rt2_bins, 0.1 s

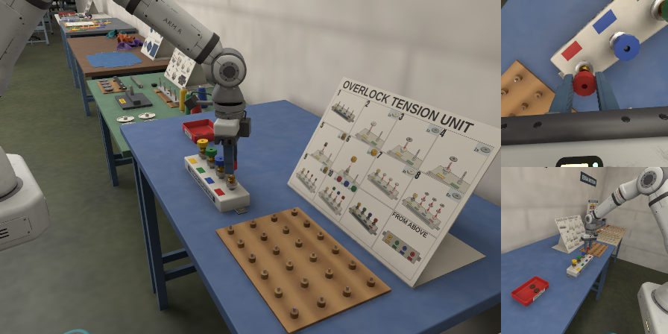R 535 -295 97, 0 1 -100, 72 70 0, 27. Camera 79 -982 497, 54 72 -44, 80 -60 -1

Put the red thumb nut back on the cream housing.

0 128 128 126 128 128 128 254
